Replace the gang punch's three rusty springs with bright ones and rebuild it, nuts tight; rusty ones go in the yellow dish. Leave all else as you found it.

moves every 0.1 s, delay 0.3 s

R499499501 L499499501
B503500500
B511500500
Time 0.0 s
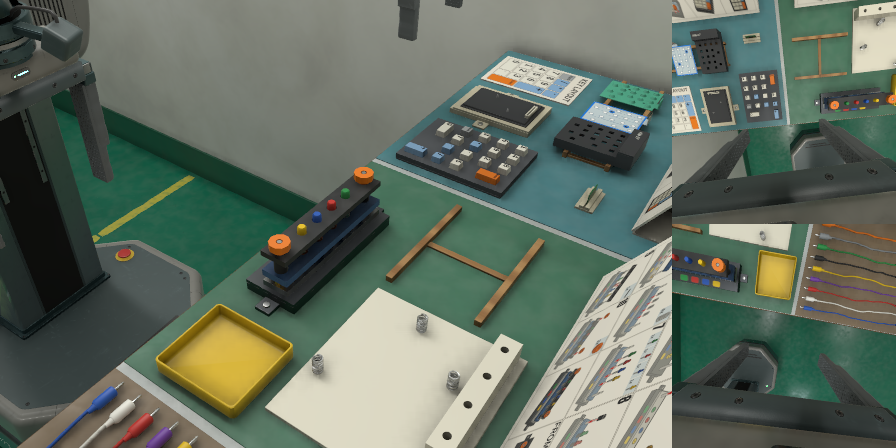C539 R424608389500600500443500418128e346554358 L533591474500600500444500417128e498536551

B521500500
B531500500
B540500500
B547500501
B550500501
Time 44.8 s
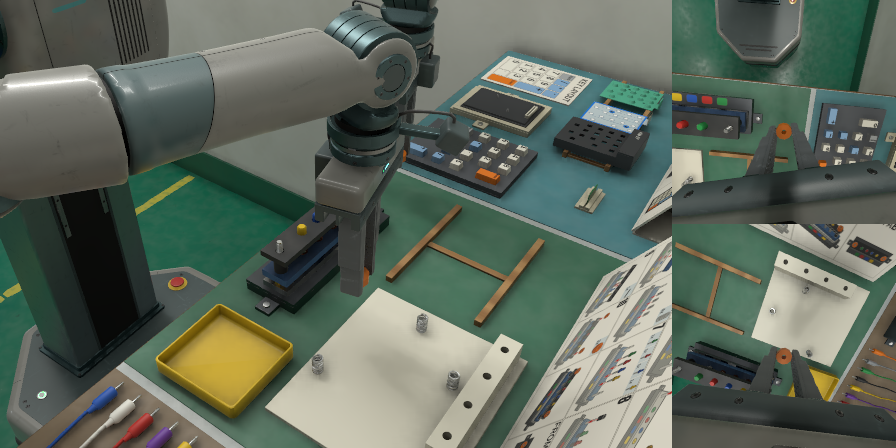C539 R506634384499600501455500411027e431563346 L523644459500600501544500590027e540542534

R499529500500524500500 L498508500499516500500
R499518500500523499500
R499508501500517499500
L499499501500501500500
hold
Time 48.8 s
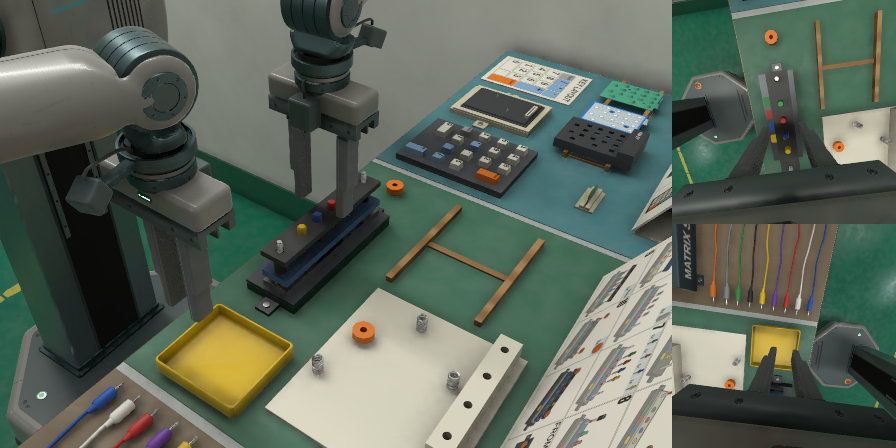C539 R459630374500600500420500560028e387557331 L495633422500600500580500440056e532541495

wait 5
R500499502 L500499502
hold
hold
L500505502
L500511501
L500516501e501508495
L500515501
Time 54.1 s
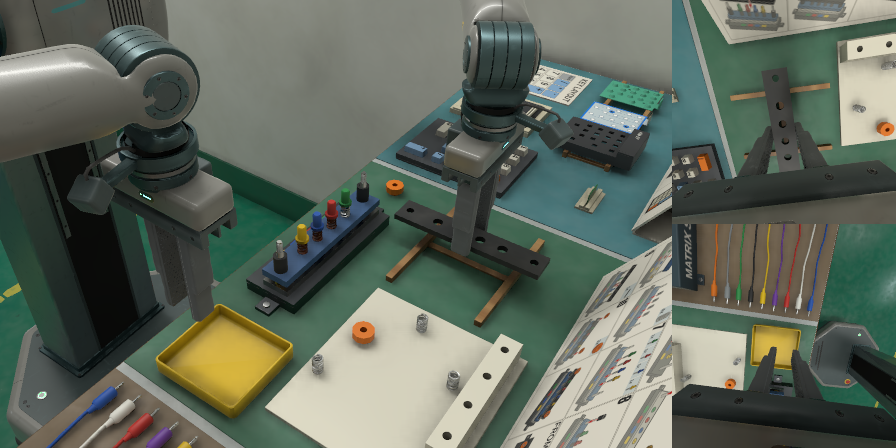C539 R460630374500600500420500560028e387557331 L545647419500600501440500420040e541565503

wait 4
L500502501
L500506501
L500510501
L500512501
L499511501
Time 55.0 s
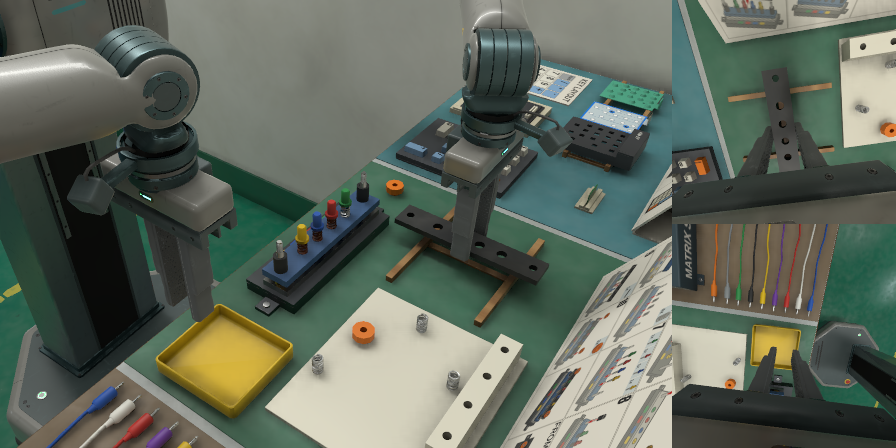C539 R460630374500600501420500560028e387557331 L545649419500600501440500420040e541566503

L499509501499500500516
hold
L500502501
hold
L500499501
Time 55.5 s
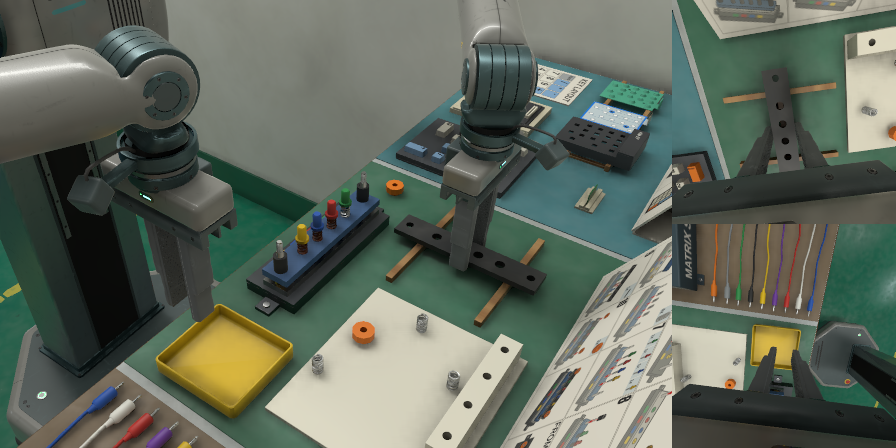C539 R460630374500600501420500560028e387557331 L545653419500600500440500420056e541568502

L500493501
L499487501
L498483501500497500500
L497481501500492500500
L494478502500486500500
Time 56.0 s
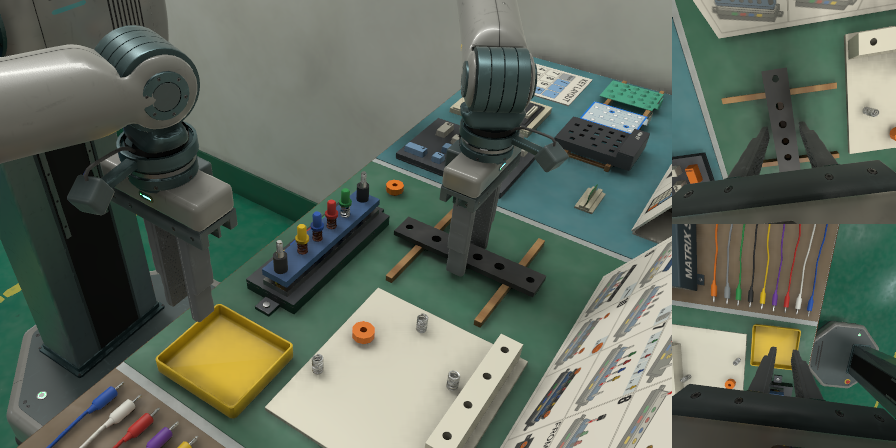C539 R460630374500600501420500560028e387557331 L545653419500600500440500420056e541568503

L491474503500481500500
L489470503500477500500
L488469503500475500500
L486469503500475500500
L483471503500475500500
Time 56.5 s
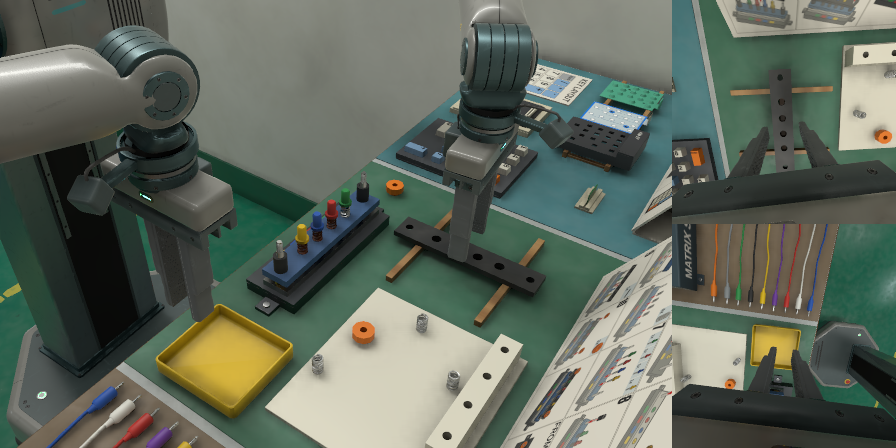C539 R460630374500600501420500560028e387557331 L543644419500600500453500412056e541562504

L479474504500475500500
L476477504500475500500e496481499
L472483504500475500500e496483499
L469488505500475501500e496484498
L467494505500475501500
